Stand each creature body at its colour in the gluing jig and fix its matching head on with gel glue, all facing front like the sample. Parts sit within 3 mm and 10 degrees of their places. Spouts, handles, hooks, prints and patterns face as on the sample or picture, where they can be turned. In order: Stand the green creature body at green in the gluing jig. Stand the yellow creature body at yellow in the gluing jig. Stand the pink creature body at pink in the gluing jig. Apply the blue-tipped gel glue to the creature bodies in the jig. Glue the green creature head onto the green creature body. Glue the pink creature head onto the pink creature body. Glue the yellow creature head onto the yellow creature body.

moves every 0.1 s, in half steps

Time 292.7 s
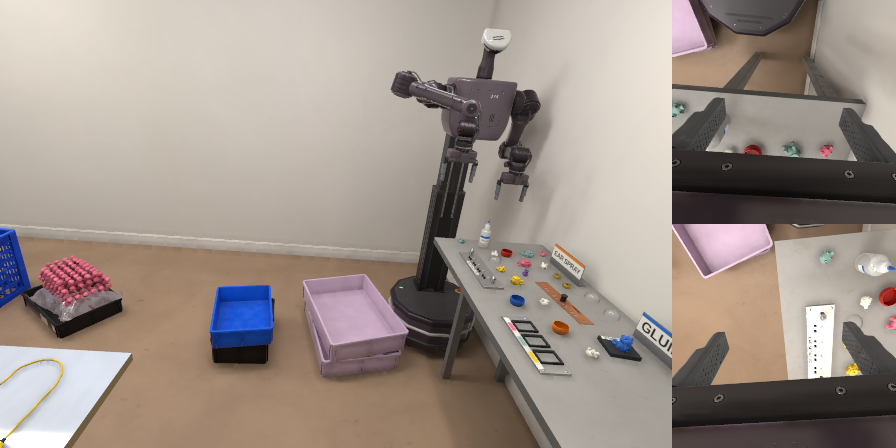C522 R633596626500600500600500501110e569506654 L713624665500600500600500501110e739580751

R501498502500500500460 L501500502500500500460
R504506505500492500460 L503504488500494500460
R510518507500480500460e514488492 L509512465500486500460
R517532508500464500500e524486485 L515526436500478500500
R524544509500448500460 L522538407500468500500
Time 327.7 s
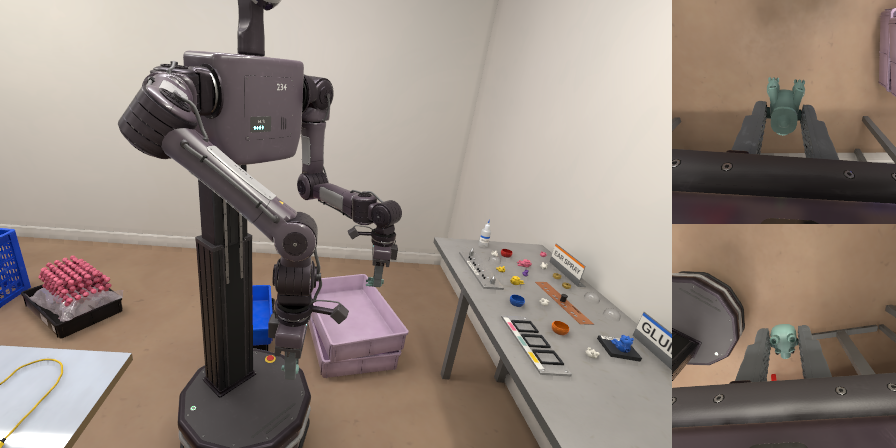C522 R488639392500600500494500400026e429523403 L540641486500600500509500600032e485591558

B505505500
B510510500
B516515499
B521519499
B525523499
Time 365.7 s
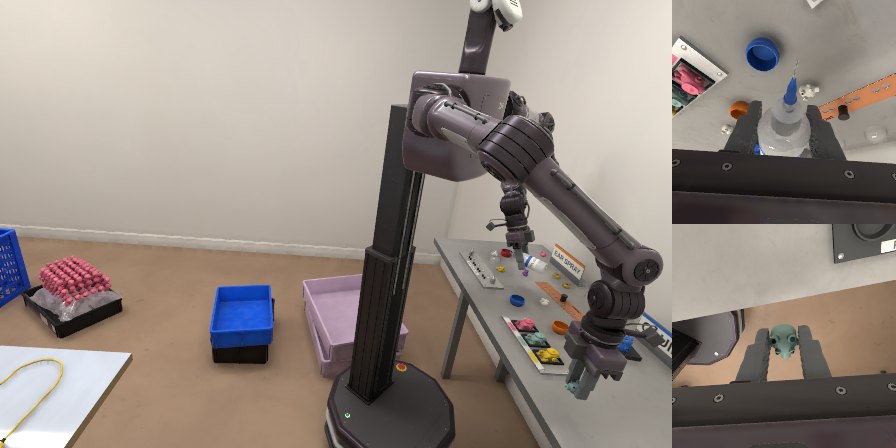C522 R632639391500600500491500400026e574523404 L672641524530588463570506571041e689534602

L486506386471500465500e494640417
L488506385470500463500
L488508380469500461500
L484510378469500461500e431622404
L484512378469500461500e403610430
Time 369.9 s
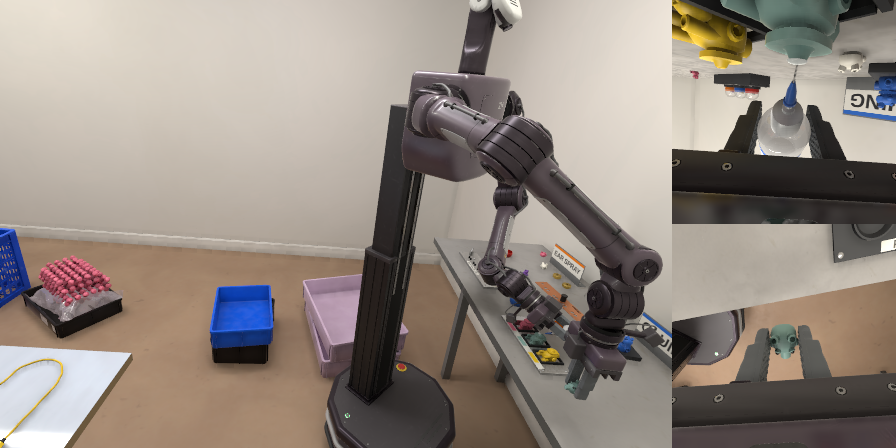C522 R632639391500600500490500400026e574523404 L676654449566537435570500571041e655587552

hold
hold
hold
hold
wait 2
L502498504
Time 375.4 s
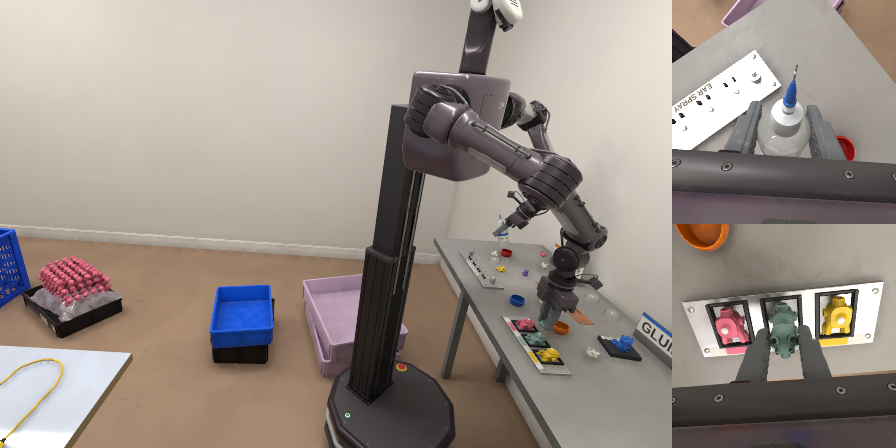C522 R660654465498600500500500400026e610542433 L677642601454583533563505577041e684523612

L496506607523502522500
L496508579517502519500e490558493
L496508563516502515500e503544483
L498508558517502512500e513536475
L496516563517500512500e519542463
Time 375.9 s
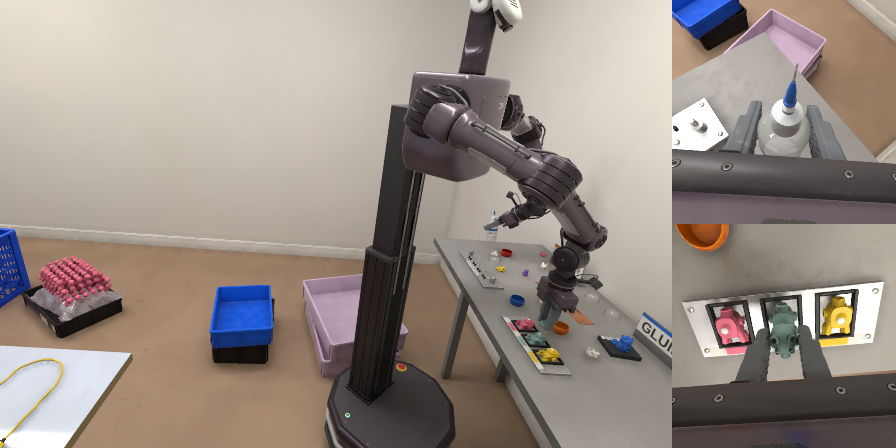C522 R660654465498600500500500400026e610542433 L676644624441566546563502577041e682537610

L498526569515500513500e520558452
L501534565515502513500e513572441
L500544539510502508500e505574438
L498548514e502566442
L496540502502502499500e498550452
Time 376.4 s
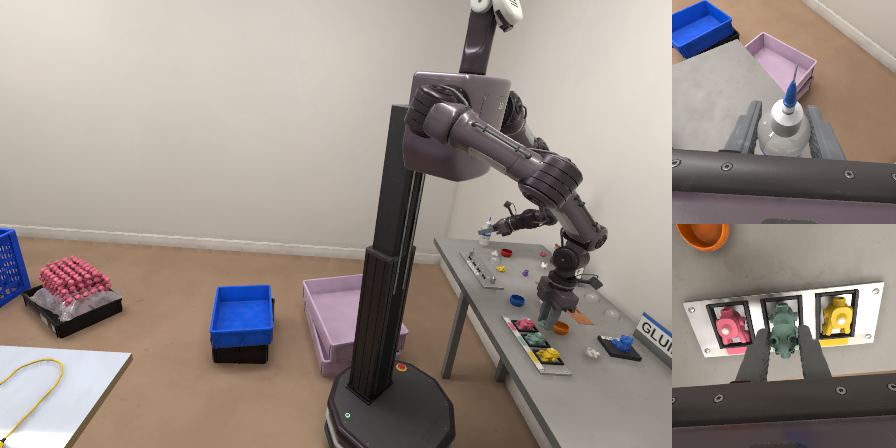C522 R660654465498600500500500400026e610542433 L677656637435555552563501578041e685553595

L496526500e495536465
L496512500
L497506499
hold
hold
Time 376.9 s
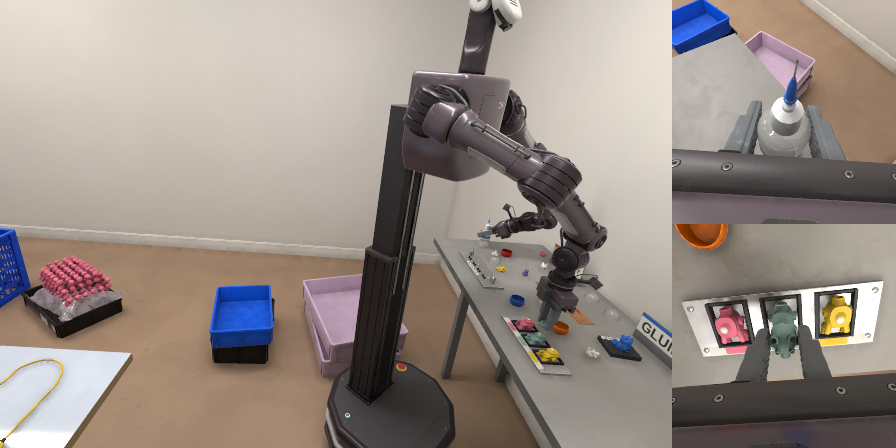C522 R660654465498600500500500400026e610542433 L677658637435555553564500577041e684558591

L498498501500500500500
hold
hold
hold
hold
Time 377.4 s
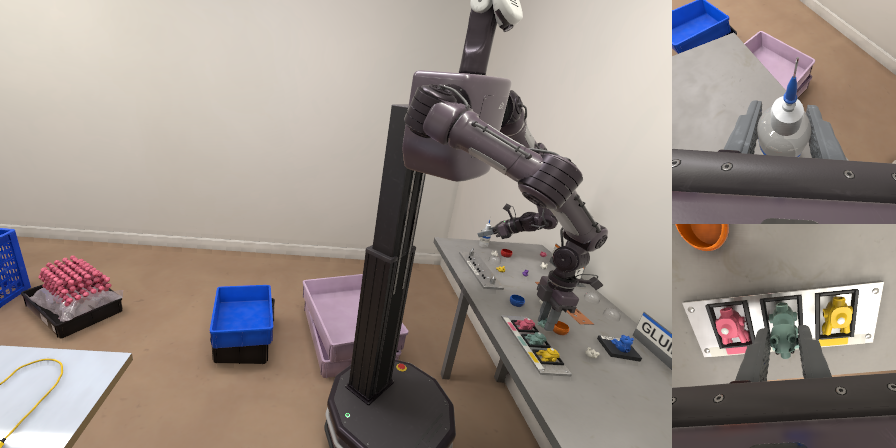C522 R660654465498600500500500400026e610542433 L677658637435555553564500577041e685557591

L496496500
hold
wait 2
R495518502 L497498499500500500517
R495534504500498500500
R495532504
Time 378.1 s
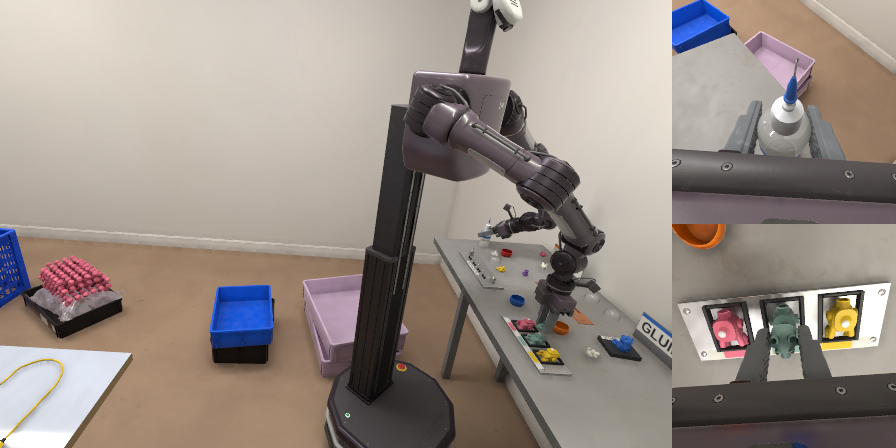C522 R660658466498600500500500400026e610544435 L677658637435555553563500577041e685558591

R496524502 L496496500
R497520499
R498516501
R498508501
hold
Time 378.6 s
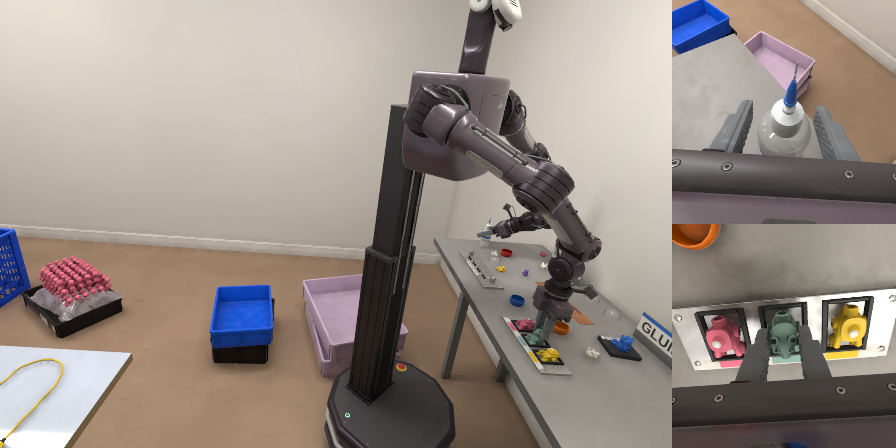C522 R660662466498600499500499400026e611547437 L677658637435555553564500577058e685558591

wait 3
L497498499
hold
L497498497
L496498495499500498500
hold
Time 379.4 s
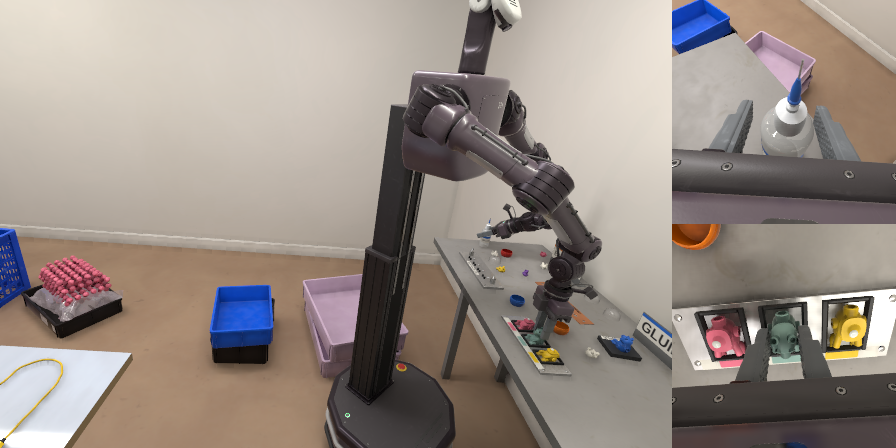C522 R660662466497600500500500400026e611547437 L677658637435555553564500577058e685557591

hold
hold
L511486486
L528474470e523482483
L548458456498502501500e535468475
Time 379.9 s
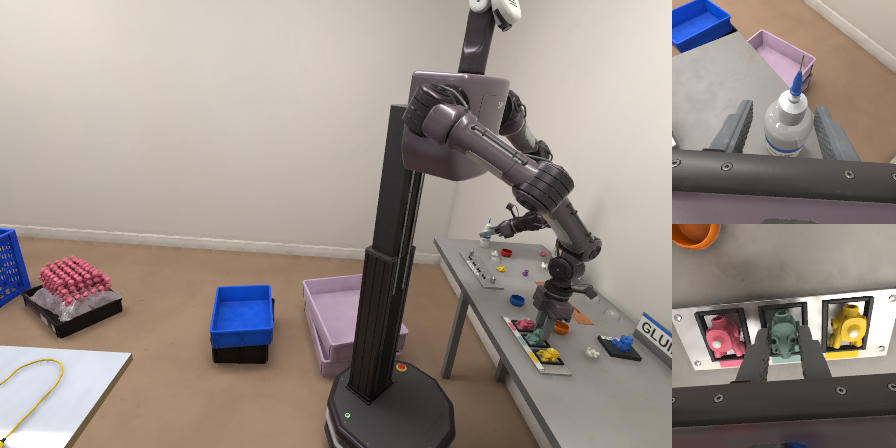C522 R660662466497600499500499400026e611547437 L680656634436556553564500577058e687555591

L563446445496504502491e539458469
L567448450480512505500e537450481
L568460461462524508500e526446499
L557476475452534511500
L544490485448540510500
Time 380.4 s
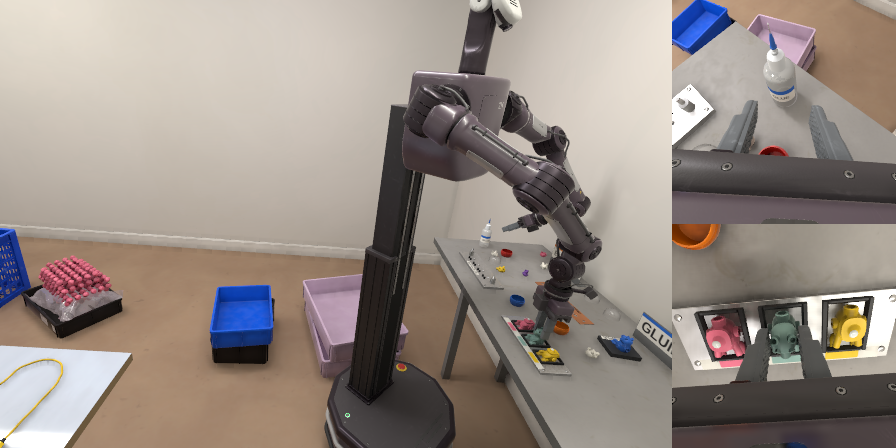C522 R660662466497600500500500400026e611547437 L698644622441565548575522562049e695540590

L534500493447544509500
L530504498447548509500
L528506498450550505500
L525506497451552502500
L523506496452554502500
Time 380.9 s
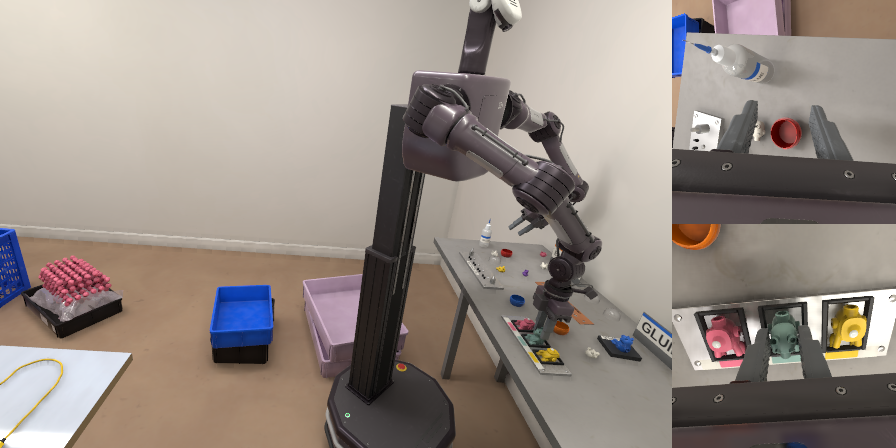C522 R660662466497600499500499400026e611547437 L706646621454581537589545511049e692530600

L523506496456556500500
R498508501501500497500 L521504497458558499500
L520504495459560497500
L518504496462560493500
L518504496465562491500
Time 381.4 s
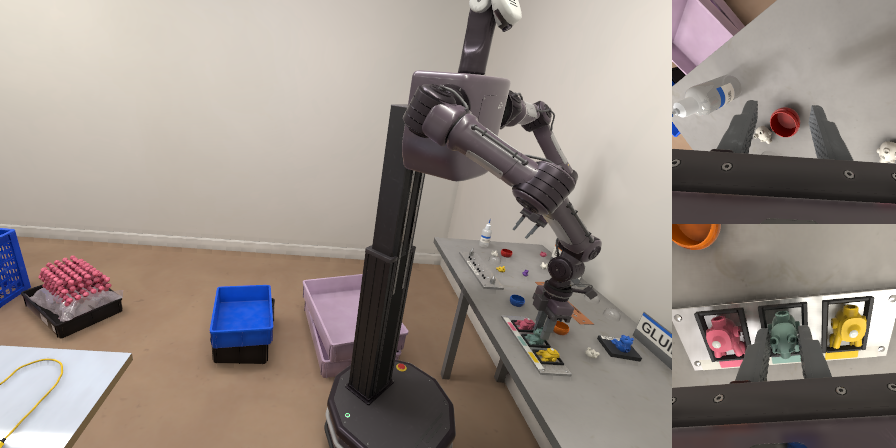C522 R660662466498600499501499400026e611547437 L713647620471594521576535446049e686522609

L518504496469564490500
L518504496470564487500
L518504496472564486500
L518504496475564483500
L518504496478564481500
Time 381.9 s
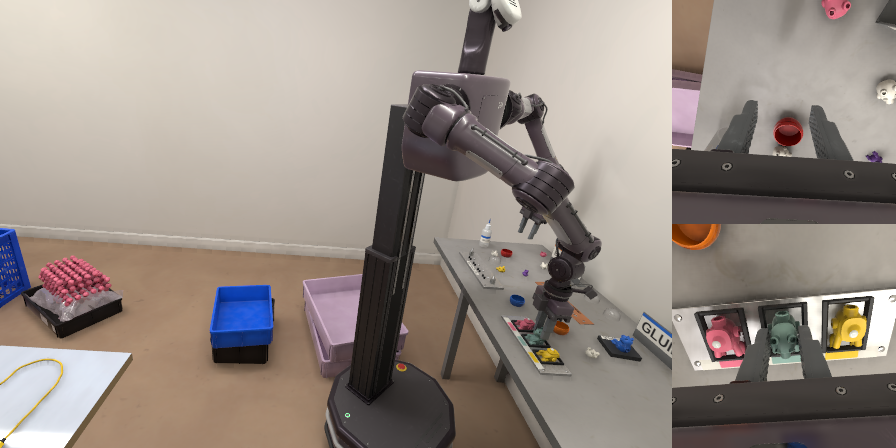C522 R660662466498600499501499400026e610547437 L719649619493600503525505403049e681517615

L519504498481566478500
L521504497482566475500
L523504496486564473500
R498504501 L527504497490564472500
R498500501 L531506495491564469500
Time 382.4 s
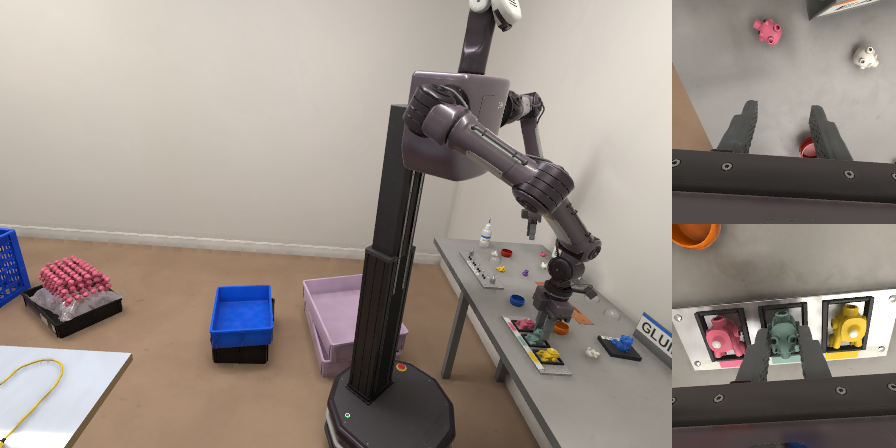C522 R660662466498600500501500400026e610547437 L726651619513598486462492408049e680515616

R498496501 L537508499493558470500
R496492500 L544510500497548473500
R496492500 L553518500498530481500
L560526502499512492500
L545534502
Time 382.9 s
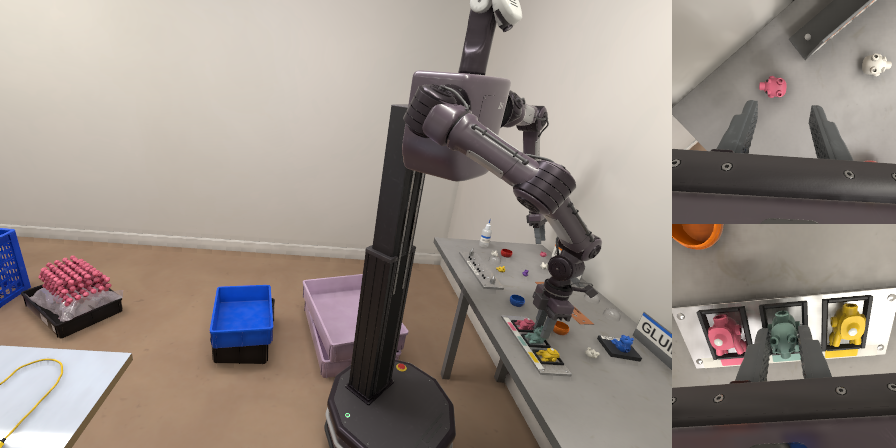C522 R660661466499600500501500400026e610546436 L740656619524594476430500428049e685527609

L522536499
L504522498
L497506499499500498500
hold
hold
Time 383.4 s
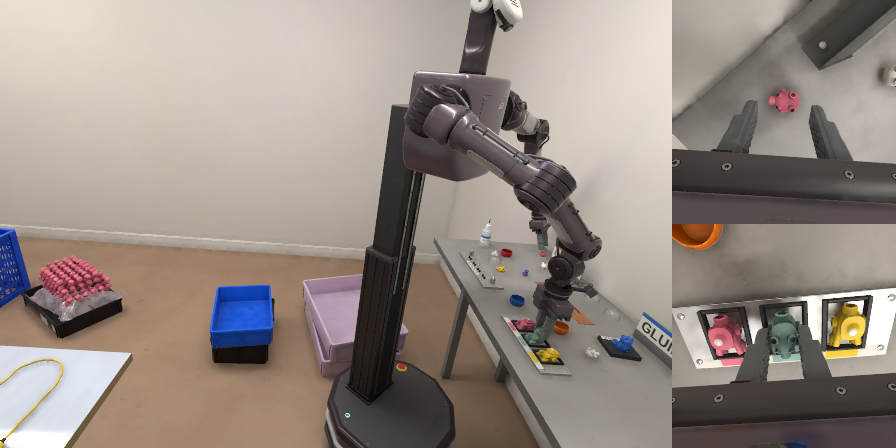C522 R660661466498600500500500400026e610546436 L743662619525594475430499428049e686536606

L498496501
hold
hold
R495498498 L497496499
hold
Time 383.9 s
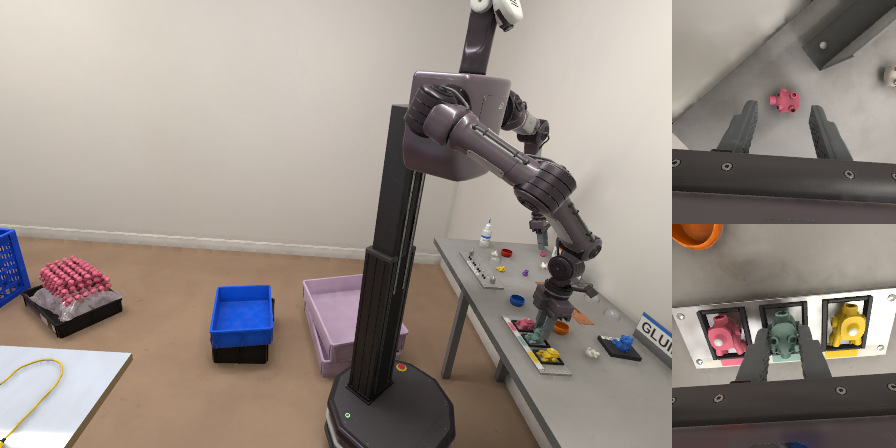C522 R660661466498600500500500400026e610546436 L743661619525594475430499428049e686536606

hold
R497500499
hold
hold
hold
R498500501 L501516493502498499500
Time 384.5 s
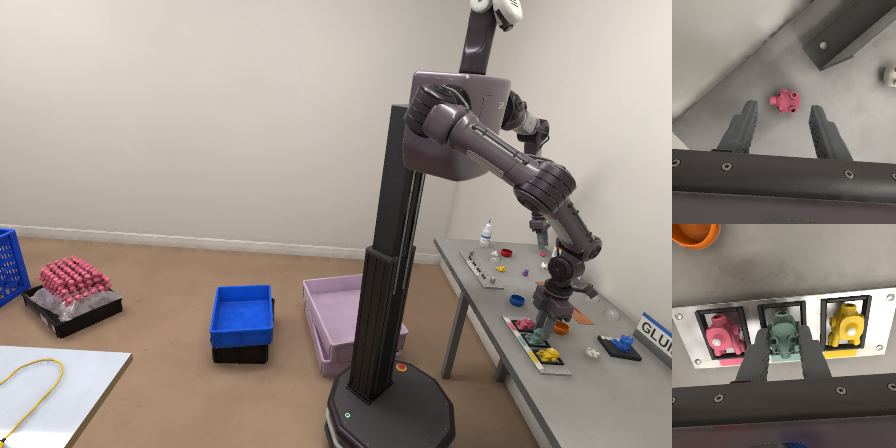C522 R660662466498600500500500400026e610546436 L743661619525594475430499428049e686536606

R501502502 L507536486503496501500
R500502500498500501500 L507538486
R498502501 L505528491
L500512496
L497500499
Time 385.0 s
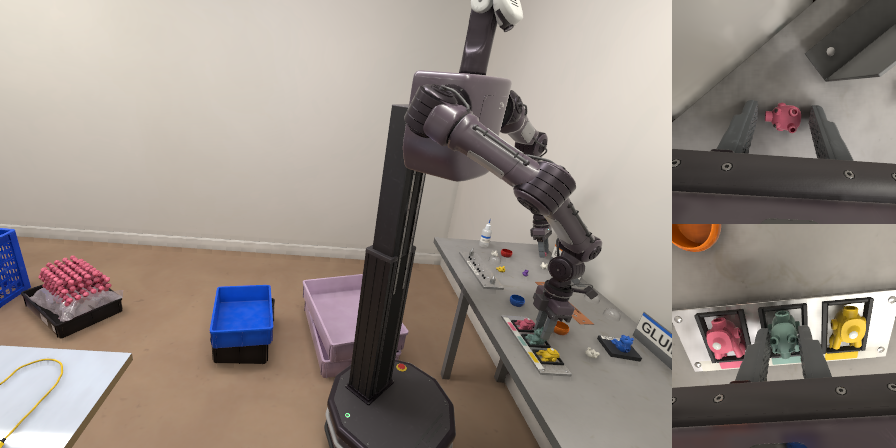C522 R660662466498600499500499400026e611547437 L745670616524594477432499427049e685546601

hold
R497500497500500500511 L497496497500500500478
hold
L497498499
hold
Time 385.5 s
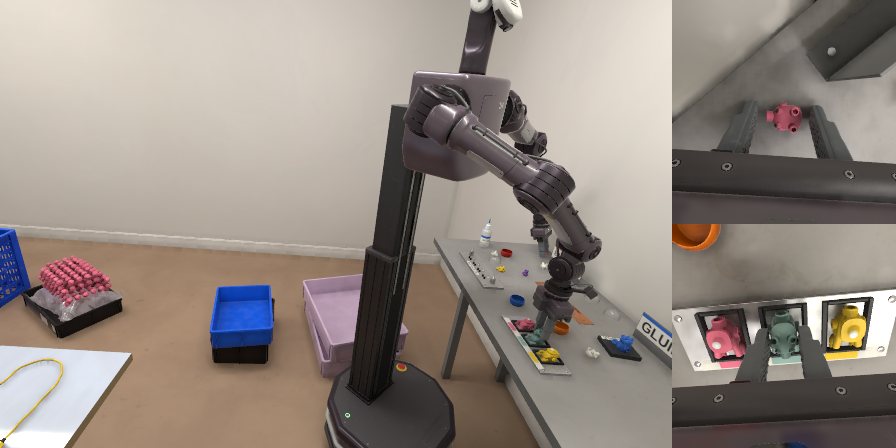C522 R660662466498600499501499400033e611547437 L745670617524594477432500427049e685547601

hold
hold
hold
hold
L497496499501500497492
R498494501 L497492499
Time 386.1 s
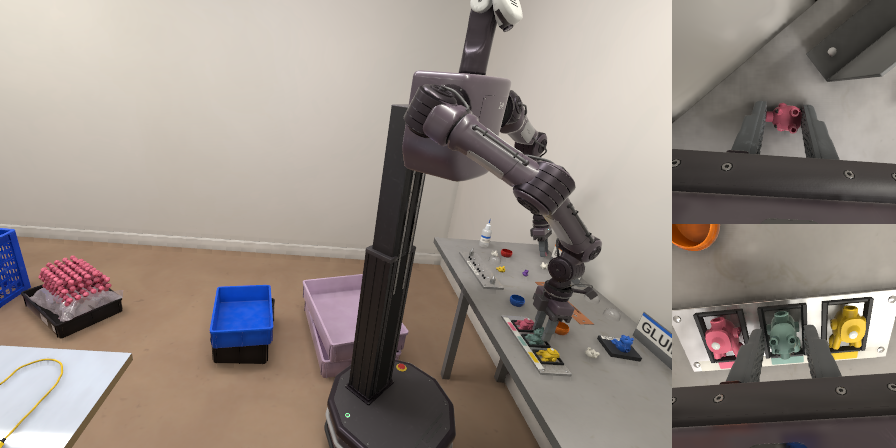C522 R660663466498600499501499400037e611547437 L745670617525594477432500427033e685547601

R498472501 L497472499500500500500
R492448497 L495448498
R471440484 L482430490
R449440470 L463424481
R424452453 L442432463499496503500
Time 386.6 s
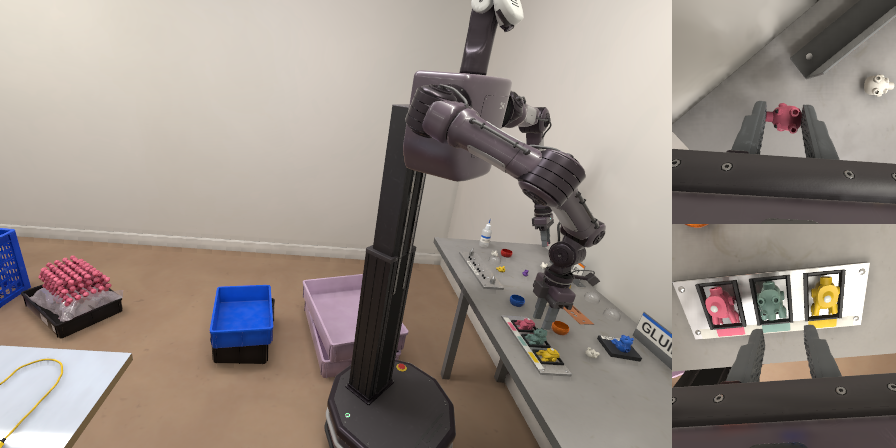C522 R653649461498600499500499400037e606539427 L741654614525594478432501426033e686526609

R401468441 L423452440500492504500
R390482436 L421470422499480507500
R389490434 L427482410499466512500
R388498432e406474448 L433488405499458513500
R391502433e403470456 L438490405501456513500
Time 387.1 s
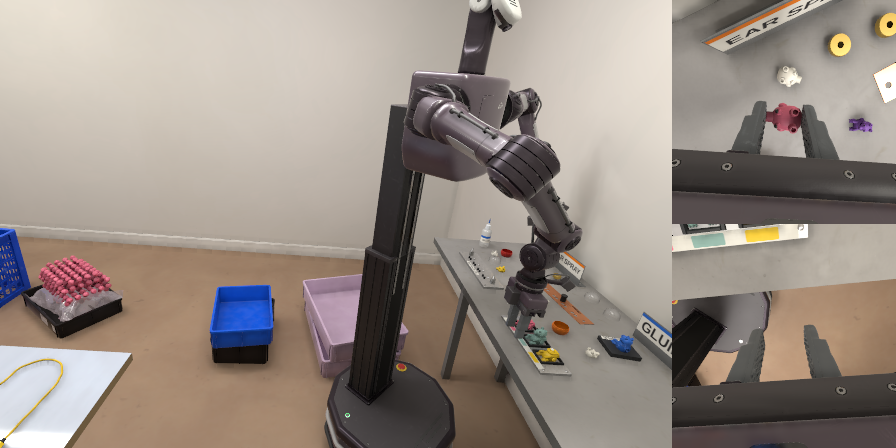C522 R623645443498600499500499400037e581531408 L721648591523596484456496410033e676512618

R392508437e386492466 L438492407501454513500
R396514439e378508478 L440494406501452513500
R412516450e395510490 L440494406502450510500
R438512464e427506498 L442492405504448509500
R465506481 L443494407504448509500
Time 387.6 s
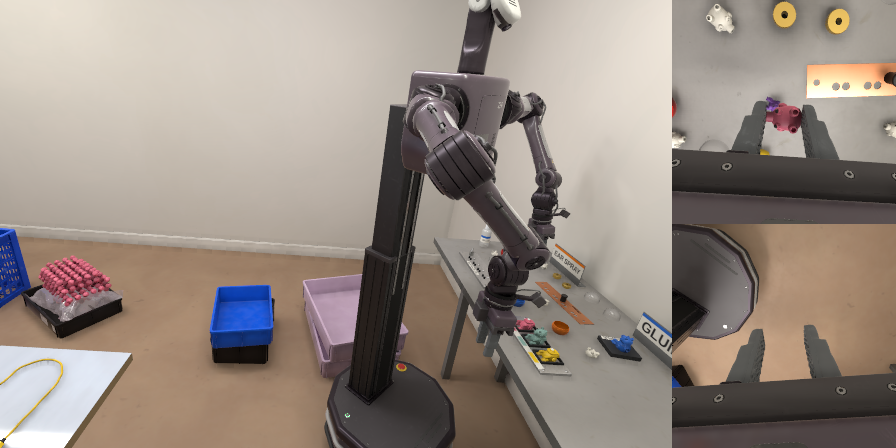C522 R601648430498600499501499400037e553531402 L706646568518598495497495400033e681517615

R488502492 L447496407503448507500
L447496407504448505500
L447496406506446504500
L445496406506446504500
L445494406507446501500
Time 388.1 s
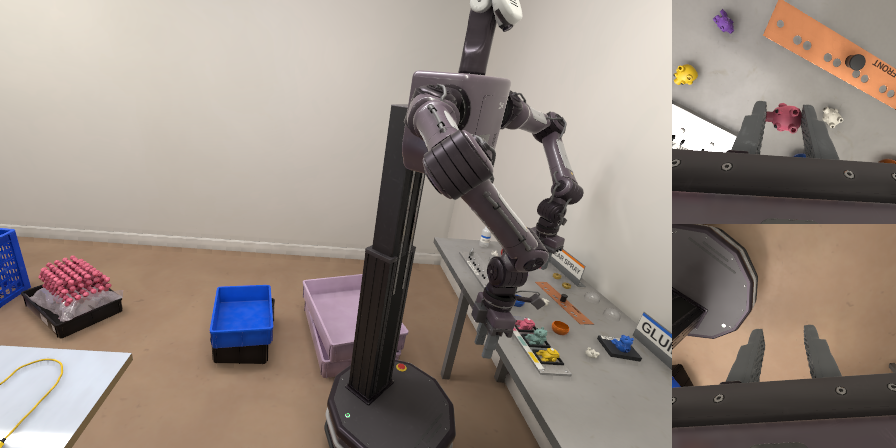C522 R600649429498600499501499400037e551531402 L692645541512599507546501411033e694531596

L443494407509446500500e544554373
L444496409508446499500e531548365
L446496408508446499500e517540363
L443498407510446498500e507528354
L445498406509446496500e497508348
